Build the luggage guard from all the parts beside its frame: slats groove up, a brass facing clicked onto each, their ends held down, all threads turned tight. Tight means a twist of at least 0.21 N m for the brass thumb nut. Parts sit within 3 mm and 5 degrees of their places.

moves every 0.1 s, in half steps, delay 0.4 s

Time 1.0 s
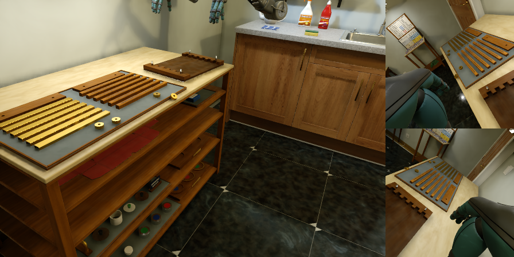C530 R461544662500600500450500414096t515488623i521606624m504606625r487607622e499527763 L529542594500600499551501586096t515512623i521394624m504394625r487393622e613536654

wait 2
Ri501500500r500489501
Ri502500500m501500500r500458494
Rm502500500r502437467
Rm502500500r503451448
Ri501500500r502480459
Rr501497481
Rr500499493
Rr500500495
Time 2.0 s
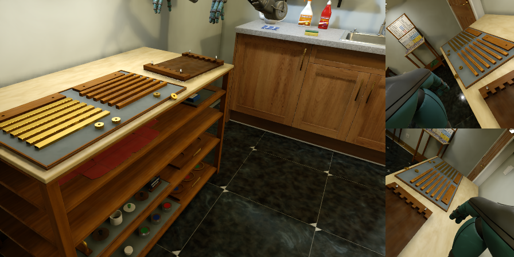C530 R461544662500600500450500414096t515488623i523605624m505606625r489549601e499527763 L529542594500600499551501586096t515512623i521394624m504394625r487393622e613536654

hold
Li501500500r500511501
Li502500500m501500500r500542494
Li502500500m502500500r502563467
Lr503549448
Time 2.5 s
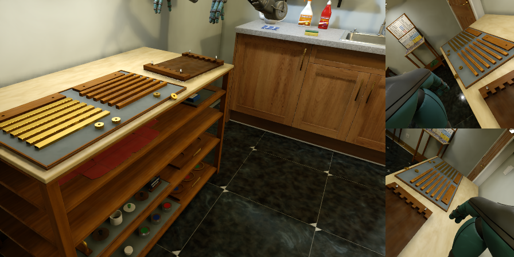C530 R461544662500600500450500414096t515488623i524605624m506606625r490540567e499527763 L529542594500600499551501586096t515512623i521394624m504394625r487393622e613536654

Lr502521457
Lr501502478
Lr500500492
Rt500501500i500499500m500499500 Lt500499500i500501500m500501500r500500497
R500512500t500512501i500485501m500488500 L509508505t500488501i500515501m500512500e518500497
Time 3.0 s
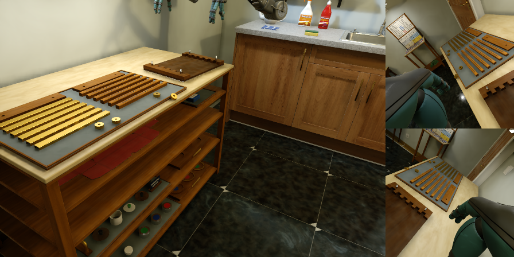C530 R461544662500600500450500414096t515488623i524605624m506606625r490540567e499527763 L529542594500600499551501586096t515512623i523394624m506394625r490460579e613536654

R498528500i500485501 L524520512e547498491
R498556502t500514501i500488500m500488500 L548538523t500486501i501513500m500512500e584496493
R496584503t500511500i500489500m500488500 L568554534t500488500i501511500m500512500e606492518
R496602503t500512500i500488500m500488500 L581566542502500500500t500487500i500512500m500512500e612486543
R494606503t500512500i500488500m500488500 L584568544t500488500i500512500m500512500
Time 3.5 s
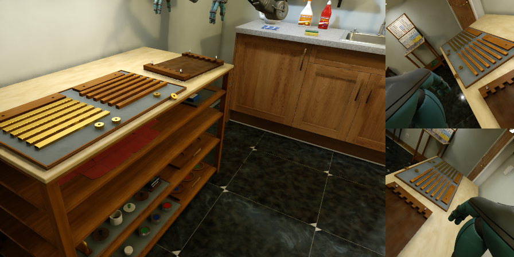C530 R461545662500600500450500414087t515495624i524595626m506599625r490540567e499527763 L530543595500600499551501586087t515505624i523405626m506401625r490460566e614536654

R494590501t500512500i500488500m500488500 L573558537t500489500i500512500m500512500
R496566501t500510500i500489500m500488500 L555542528t500490500i500511500m500512500
R496538501t500509500i500495500m500489500 L531524515t500491500i500505500m500511500
Rt500503500i500497500m500495500 Lt500497500i500503500m501505500
Rt500503500m500497500 L502502500t500497500m501503500
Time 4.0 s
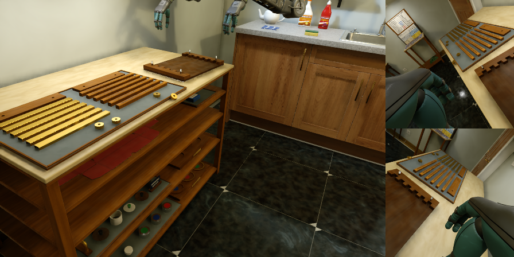C530 R460568662500600501450501413050t515514625i524577625m506580625r490540567e504526766 L548558604500600500551500586049t515486624i524424625m506420625r490460566e639533660

Rt500501500 Lt500497499i500502499m500502499
Rt501509498i499495499m500495498r500500498 Lt501487497i499507499m499507498r500499498
Rt500501500i500499500m500499500r500500499 Lt500495499i500503500m500503499r500500499
Rt500501500m500501500 Lt501489498i499505499m500505499r500500497
Rr500500501 Lt499505502i500496501m500496502r500500501 B501500497
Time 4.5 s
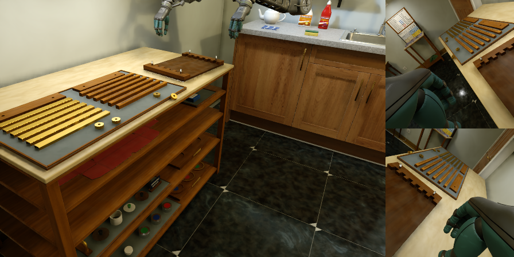C530 R459575662500600500450500413030t515523625i524568626m506568626r490540567e505526766 L554562607500600500551500586029t515476625i524432625m507432625r490460566e649530665

B503500491
Lm500496501 B506500484
Lt500503500 B508500478
B510500473
B513501467
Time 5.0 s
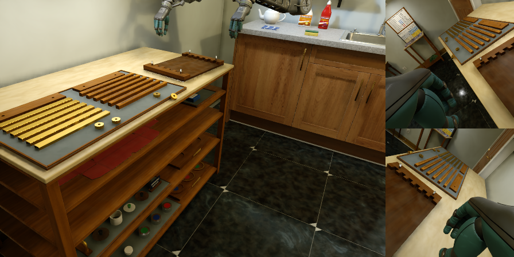C530 R459575663500600500449500414026t515526624i524567625m506567625r490540566e506526766 L554562607500600500551500586018t515469624i523435625m506435625r490460565e649530665

B516501461
L500500498 B518501455
B521502450
B524504445
B527505440
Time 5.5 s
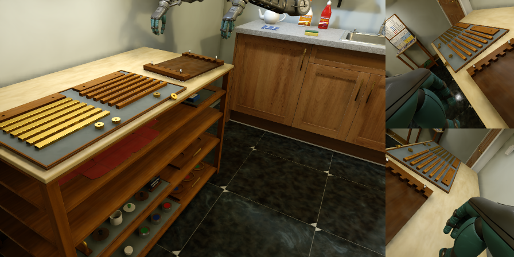C530 R453575669500600500441500419026t515527624i524567625m506567625r490540566e509526767 L542562604500600500559500581025t515474624i523433626m506433625r490460566e643530655

B530507435
B533509431
B536512428
B538515424
B539518421
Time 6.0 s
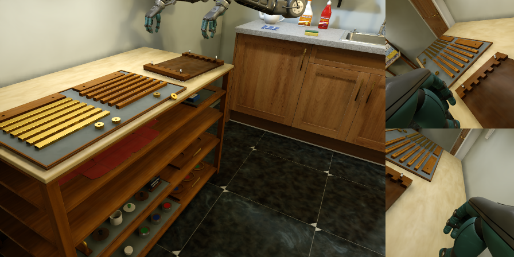C530 R443575680500600500427500432026t515527624i524567625m506567625r490540566e516526767 L518562600500600500573500568026t515474624i523433626m506433625r490460566e628530631

B541521418
B542524416
B542528413
B541532412
B540536411
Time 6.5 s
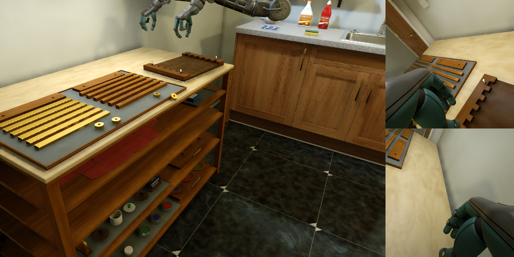C530 R435574694500600500411500454026t515527624i524567625m506567625r490540566e528526758 L485562596500600500589500546026t515474624i523433626m506433625r490460566e600530598

B539539410
B537541409
B534543410
B530545411
B526547412
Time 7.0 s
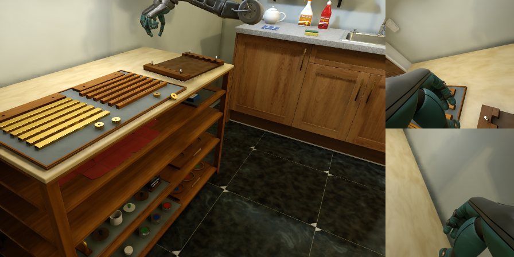C530 R434574705500600500401500484026t515527624i524567625m506567625r490540566e542526738 L452562596500600500599500516026t515474624i523433626m506433625r490460566e561530563

B523547413
B520546415
B516545417
B512543420
B509541423
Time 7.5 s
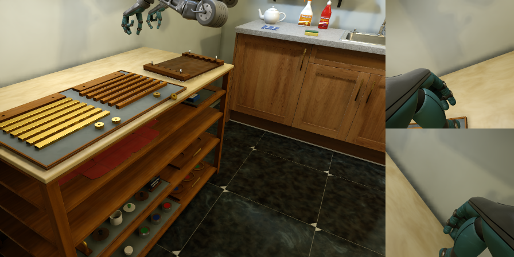C530 R443574709500600500401500516026t515527624i524567625m506567625r490540566e556526707 L425562601500600500599500483026t515474624i523433626m506433625r490460566e518530535

B506538426
B503535430
B502532435
B500530439
B499527444
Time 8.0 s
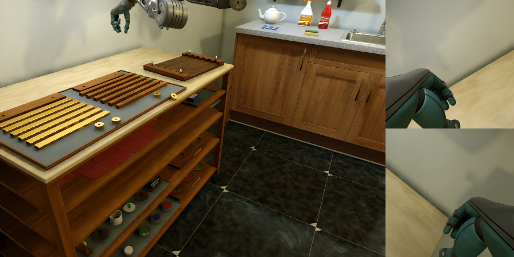C530 R459574707500600500410500544026t515527624i524567625m506567625r490540566e566526672 L411562609500600500590500456026t515474624i523433626m506433625r490460566e479530519

B498523449
B497519454
R500500502 B497516459
B498514465
B497512471
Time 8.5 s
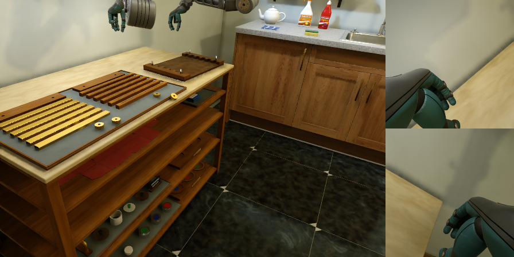C530 R476575702500600500422500563026t515527624i524567625m506567625r490540566e571526643 L407562616500600500578500437026t515474624i523433626m506433625r490460566e452530514

B497509478
R502500498500500500500 B498506484
R498500502 B499503490
hold
hold
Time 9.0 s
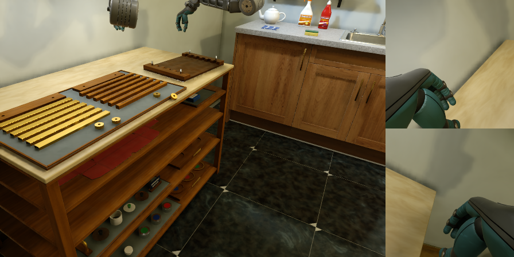C530 R487575698500600500431500572026t515527624i524567625m506567625r490540566e574526625 L407562622500600500569500427026t515474624i523433626m506433625r490460566e438530514

hold
hold
hold
hold
L498500500500500502500
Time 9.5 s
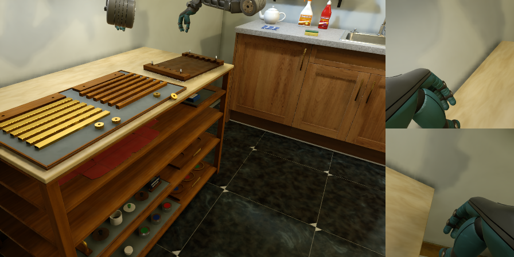C530 R489575697500600500433500574026t515527624i524567625m506567625r490540566e574526621 L408562623500600500567500426026t515474624i523433626m506433625r490460566e435530515

L494498501503502506500
L488498504506504513500
L483496505507506521500e481490483
L481492507510510527500e474486478
L481488509513516532500e469480470
L488484512516522538500e468476466
L496480513519530542500e464470463
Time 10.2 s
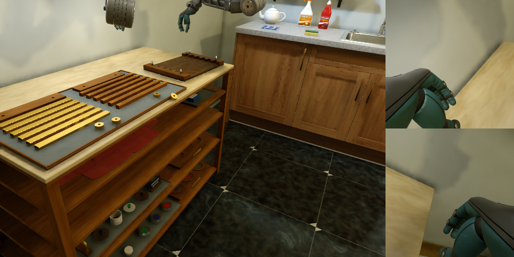C530 R489575697500600500433500574026t515527624i524567625m506567625r490540566e574526621 L406562623495600502566505425026t515474624i523433626m506433625r490460566e434529514

L510478515521538543500e459466460
L530478512521548543500e455460458
L554484508519558542500e451454459
L579492498514566540500e449448461
L600506482510576537500e448444464
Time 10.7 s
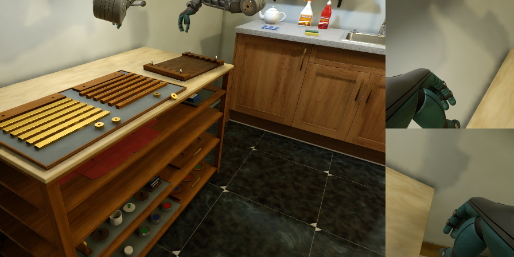C530 R489575697500600500433500574026t515527624i524567625m506567625r490540566e574526621 L401558627467593517547532418026t515474624i523433626m506433625r490460566e426524506

L621522459503584532500e446438464
L633538431494590529500e444434468
L638554400486594525500e445432474
L633568368477594522500e448430478
L616574338471594519500e449428484
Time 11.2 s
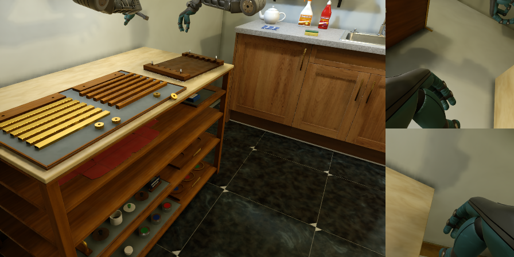C530 R489575697500600500433500574026t515527624i524567625m506567625r490540566e574526621 L417554628454572552485551415026t515474624i523433626m506433625r490460566e414512496

L594574313464590518500e452428489
L565572294458586519500
L537562286454580519500
L511550288452574520500
L487534300454566519500
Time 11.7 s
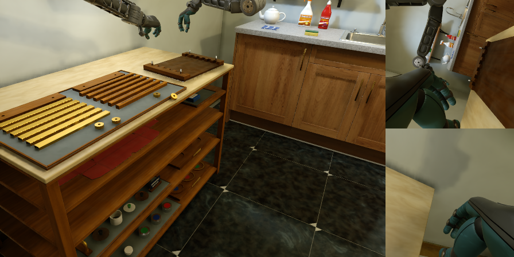C530 R489575697500600500433500574026t515527624i524567625m506567625r490540566e574526621 L452568601489575566417530452026t515474624i523433626m506433625r490460566e401494489

L469522317456558519500
L459510340460550518500
L459502367466540517500
L459496395474532514500
L466494424481524511500
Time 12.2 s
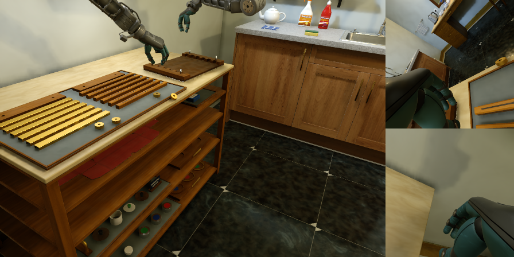C530 R489575697500600500433500574026t515527624i524567625m506567625r490540566e574526621 L461584546509594532401506511026t515474624i523433626m506433625r490460566e391477488

L476494453487516506500
L490498477492508503500
L497500494
hold
hold
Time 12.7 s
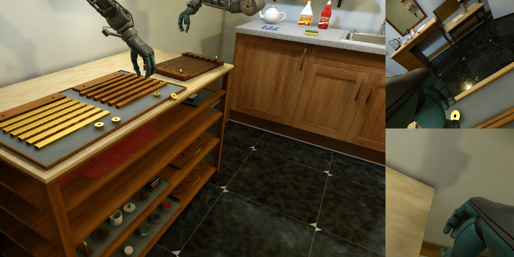C530 R489575697500600500433500574026t515527624i524567625m506567625r490540566e574526621 L451585513501600503410500544026t515474624i523433626m506433625r490460566e386468490

hold
hold
L500500502
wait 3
L501514508500502500500
L501532518500504500500
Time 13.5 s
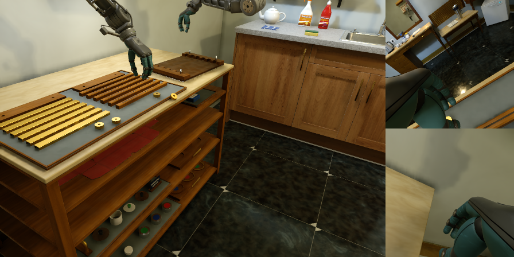C530 R489575697500600500433500574026t515527624i524567625m506567625r490540566e574526621 L449585510500600500412500547026t515474624i523433626m506433625r490460566e386467490

L503556532500506500500e529566491
L502570536500508500500
L503566530500506500500
L502548514
L498526502
hold
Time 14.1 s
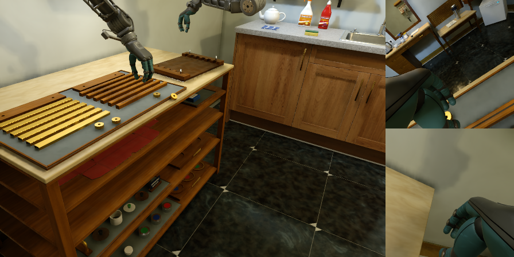C530 R489575697500600500433500574026t515527624i524567625m506567625r490540566e574526621 L450591513500600500413500549026t515474624i523433626m506433625r490460566e389474489

L500500500
hold
hold
hold
L500500498
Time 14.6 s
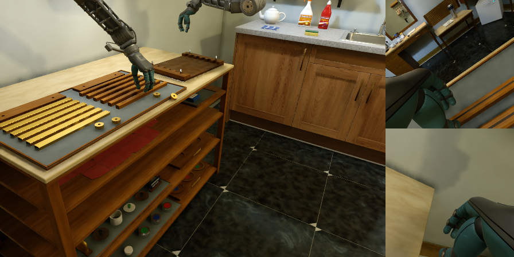C530 R489575697500600500433500574026t515527624i524567625m506567625r490540566e574526621 L450601517500600500414500551026t515474624i523433626m506433625r490460566e395485489

hold
L500500498
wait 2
L500516500
L500530502
L500532502
L500524502
L498514500
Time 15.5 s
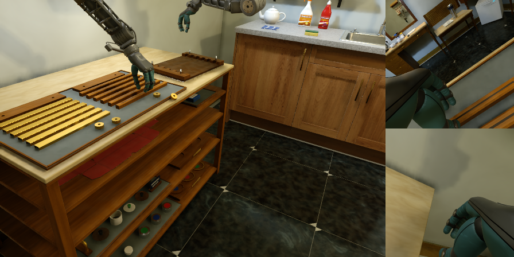C530 R489575697500600500433500574026t515527624i524567625m506567625r490540566e574526621 L450601517500600500414500551026t515474624i523433626m506433625r490460566e394485489

L500506500
hold
hold
Lt500499500i499502500m499502500
Lt500496501i499505499m499505499
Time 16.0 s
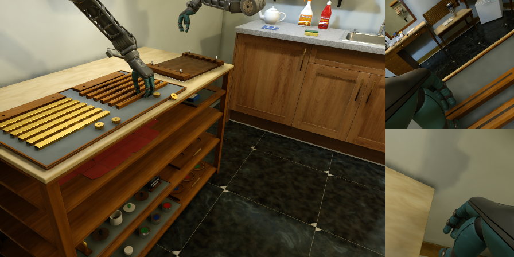C530 R489575697500600500433500574026t515527624i524567625m506567625r490540566e574526621 L450608517500600500414500551026t515474624i523433626m506433625r490460566e397490489

Lt500495500m499505498
Lt500493499i499505499m499505498
Lt500491498i499505498m499505498
Lt499491498i499505499m499505498
Lt499491498i500505499
Li500505499m500505498
hold
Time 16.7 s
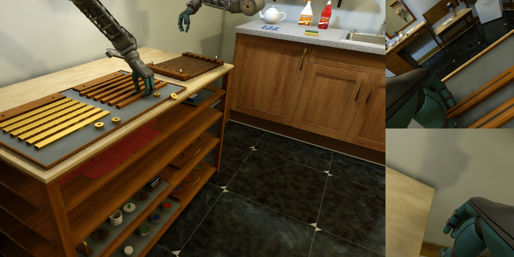C530 R489575697500600500433500574026t515527624i524567625m506567625r490540566e574526621 L450608517500600500414500551016t515470624i522438625m505438624r490460566e397490489

hold
L500486500m500504498
L500468502
L499440506
L501420518
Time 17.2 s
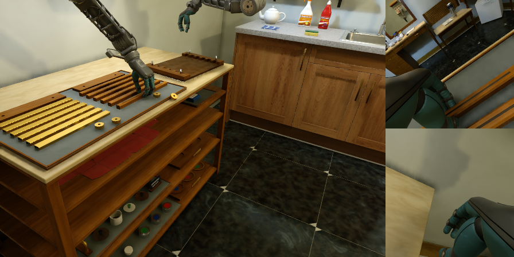C530 R489575697500600500433500574026t515527624i524567625m506567625r490540566e574526621 L450608517500600500414500551014t514469624i522440625m504440623r490460566e397490489

L508428549500502500500
L517454582
L523480608500502500500
L522494614500502500500
L520500614500504500500
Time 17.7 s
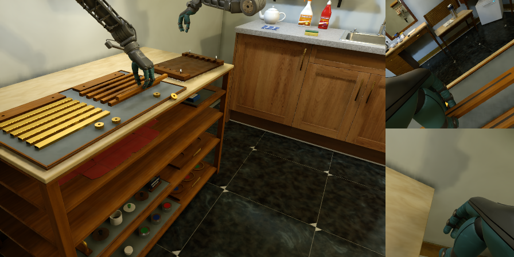C530 R489575697500600500433500574026t515527624i524567625m506567625r490540566e574526621 L450597519500600500414500551014t514469625i522440625m503440623r490460566e393483489

L520502614
L522502614500502500500
L522502614500502500500
L522500614
L522500614500502500500
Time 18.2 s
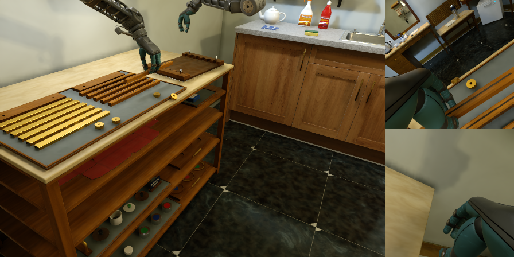C530 R489575697500600500433500574026t515527624i524567625m506567625r490540566e574526621 L454590544500600500415500553014t514469625i522440625m503440623r490460566e399498493

L521500612
L520500612502502502500
L520500612502502502500
L521500612500504500500
L522500614
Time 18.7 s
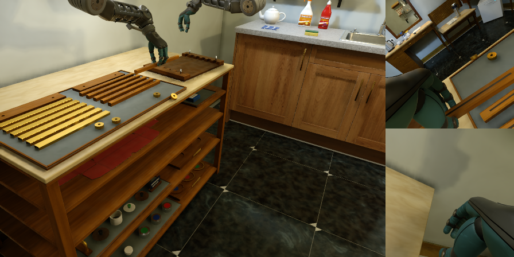C530 R489575697500600500433500574026t515527624i524567625m506567625r490540566e574526621 L460591573500600500416500555014t514469625i522440625m503440623r490460566e409520511

L520500614502502500500
L520500612502502500500
L521500612e510498618
L521500612500502500500e493482627
L517502607502502502500e502476617
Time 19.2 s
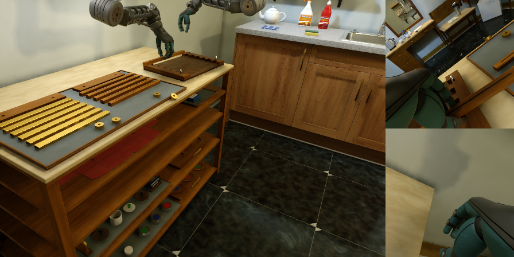C530 R489575697500600500433500574026t515527624i524567625m506567625r490540566e574526621 L465591603500600499418500557014t514469625i522440625m503440623r490460566e417532538

L513510581
L512518549
L503514522
hold
hold
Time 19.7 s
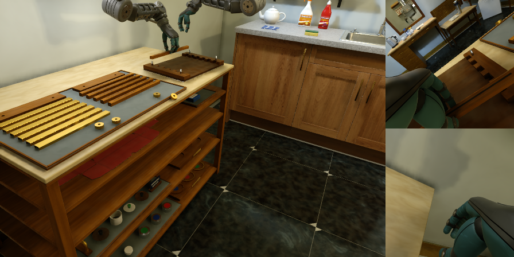C530 R489575697500600500433500574026t515527624i524567625m506567625r490540566e574526621 L470591632500600500419500559014t514469625i522440625m503440623r490460566e420531568

hold
L497514494499502504500
L495528493497502509500
L495534493495500509500
L498532498
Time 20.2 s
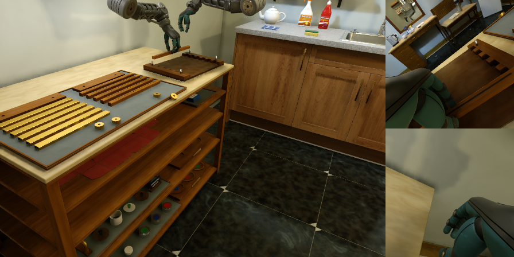C530 R489575697500600500433500574026t515527624i524567625m506567625r490540566e574526621 L472593638500600500419500559014t514469625i522440625m503440623r490460566e423529575

L500524502498500502500
L503516506
L503514504502500500500
L502518502504500497500
L500520498505500495500
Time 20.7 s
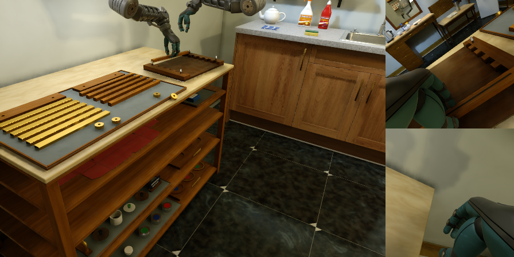C530 R489575697500600500433500574026t515527624i524567625m506567625r490540566e574526621 L471599637495600498419497559014t514469625i522440625m503440623r490460566e424529576

L500516498
hold
L500502498502500500500
hold
hold
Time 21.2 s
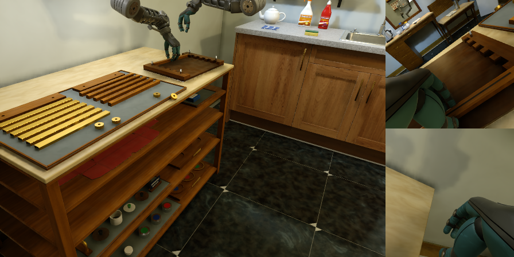C530 R489575697500600500433500574026t515527624i524567625m506567625r490540566e574526621 L471604638496600500419497559014t514469625i522440625m503440623r490460566e426529577

Lt500493498i500503499m500503499
Lt500498500i500501500m500501500
Lt500501500i500499500m500499500
L500498500t500503500i500497500m500497500
L500482500t500504500i500496500m500496500
L500462498
L493440483t501503500m501499501
L488430459498498500500t501501499i501498500m502499501
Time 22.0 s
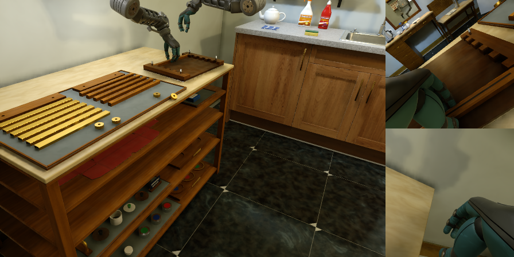C530 R489575697500600500433500574026t515527624i524567625m506567625r490540566e574526621 L471605638497600501419497559016t513470625i522439625m503439623r490460566e425529576

L481450428m502498501e462512425
L477480406498498498500t501500500i501498501m502498501
L473500393500498498500m501498501
L471504393500498498500
L471504393
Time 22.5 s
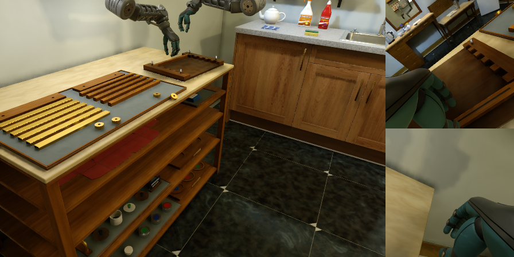C530 R489575697500600500433500574026t515527624i524567625m506567625r490540566e574526621 L470594634497600501419497559024t514474625i522435625m504435624r490460566e420530571

L473504393498498498500t500499500
L473504393498496498500
L471504393
L472504395500498500500
L472504395500498500500
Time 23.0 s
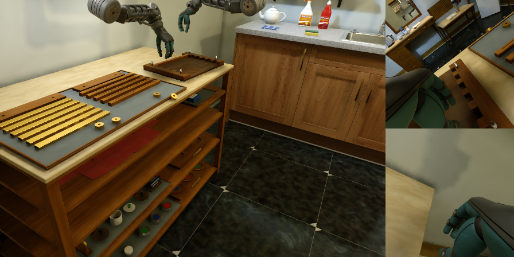C530 R489575697500600500433500574026t515527624i524567625m506567625r490540566e574526621 L463592608498600501418498557026t515474624i523433626m506433625r490460566e410530545

L473504393500498498500
L473504393498498498500
L473504393498498498500
L472504395500496498500
L471502393
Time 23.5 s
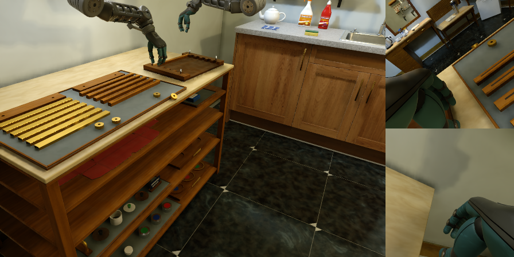C530 R489575697500600500433500574026t515527624i524567625m506567625r490540566e574526621 L456593580498600501417498555025t515474624i523433626m506433625r490460566e401520521

L471502393500498500500
L473502393498498500500
L474504395
L474510397500498498500
L475516407
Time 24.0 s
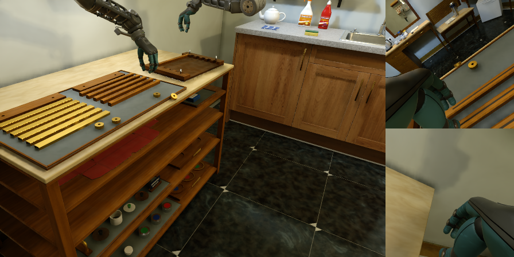C530 R489575697500600500433500574026t515527624i524567625m506567625r490540566e574526621 L449594553499600501415499553025t515474624i523433626m506433625r490460566e393501502

L482526436
L493532469
L501526492500498500500
L500510498
hold
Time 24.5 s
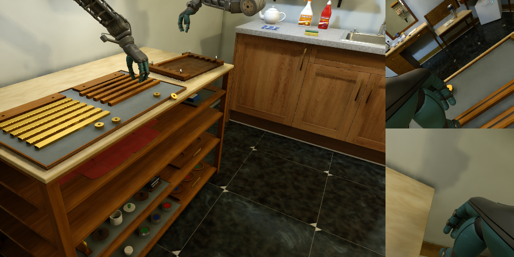C530 R489575697500600500433500574026t515527624i524567625m506567625r490540566e574526621 L442596526500600500414500552025t515474624i523433626m506433625r490460566e388483493

hold
L500510500
L500520500500502500500
L500528500
L502528502
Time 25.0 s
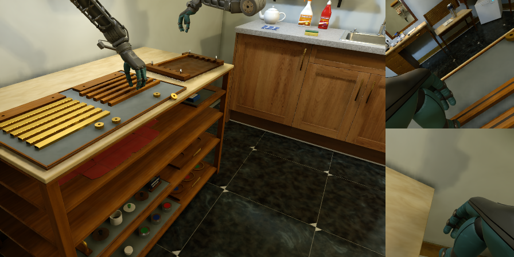C530 R489575697500600500433500574026t515527624i524567625m506567625r490540566e574526621 L441601522500600500414500551025t515474624i523433626m506433625r490460566e389483493

L500522500
L500516500
hold
hold
hold
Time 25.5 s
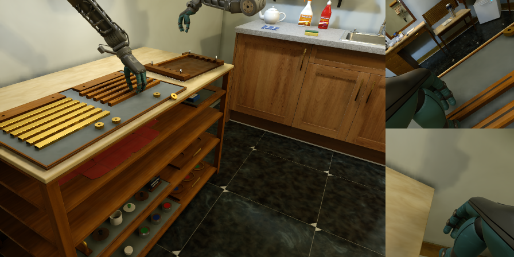C530 R489575697500600500433500574026t515527624i524567625m506567625r490540566e574526621 L441606522500600500414500552025t515474624i523433626m506433625r490460566e391487493

Li498502500m499502500
Lt501498500i499505499m499505498
Lt500495500i499505499
Li500505499m499505498
Li500505499m499505498
Li500505499
